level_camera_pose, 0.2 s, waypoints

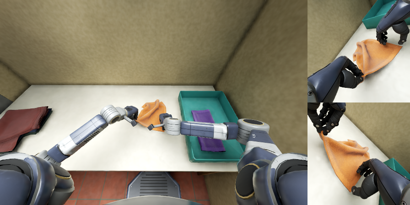R 59 647 317, 0 100 0, -14 0 99, 43, tips 15 18 124, 21 76 125, 4 76 126, -13 77 121, -28 79 109. L -126 609 340, 0 100 0, -47 0 -88, 0, tips 15 -41 124, 22 -51 126, 6 -50 126, -13 -47 122, -28 -49 110. Base. Head 0 52. Camera 694, 0 79 62, 100 0 0
R515662329500600500486500599043t500500500i500500500m500500500r500500500l500500500 L468652335500600500453500412000t500500500i500500500m500500500r500500500l500500500 B500500500 E500500

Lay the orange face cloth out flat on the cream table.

R513665328500600500485500599043r500501500 L468652335500600500453500412001t505463479i496523488m499512493l500499500 E499500
